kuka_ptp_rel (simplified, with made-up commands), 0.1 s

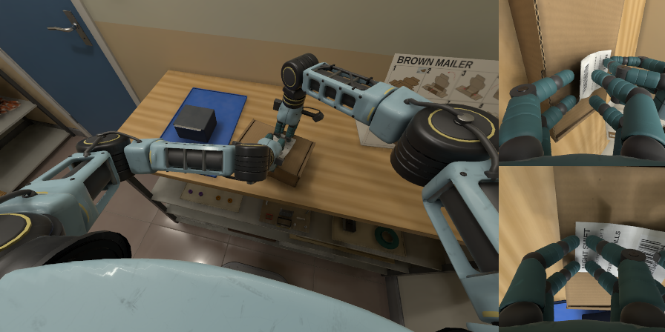R joints 89 -1 -102 48 96 -80 -118, 569 2 949, 2 0 -100, -97 23 -2, 6, tips 19 -10 131, 19 12 131, -19 12 131, -19 -10 131. L joints 55 33 -80 123 -163 83 73, 477 28 961, 70 -16 -70, 68 -15 71, 19, tips 19 18 131, 19 -17 130, -19 -15 131, -19 17 130. Torso joints 740. Base. Head 14 57. Camera 120 17 1426, 52 13 -84, 24 -97 0

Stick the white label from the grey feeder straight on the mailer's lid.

R: PTP_REL {A1 -0.18, A2 -0.31, A3 0.02, A4 -0.71, A5 0.03, A6 -0.01, A7 -0.39}
R: GRIP(5.1)
L: PTP_REL {A1 -0.04, A2 1.03, A3 0.46, A4 1.73, A5 0.98, A6 0.95, A7 0.03}
L: GRIP(32.0)
L: SET_thumb({thumb_x 0.0, thumb_y 1.7, thumb_z -0.2})
L: SET_index({index_x 0.0, index_y -2.3, index_z 0.2})
L: SET_middle({middle_x 0.0, middle_y -3.2, middle_z -0.2})
L: SET_ring({ring_x 0.0, ring_y 1.9, ring_z 0.2})
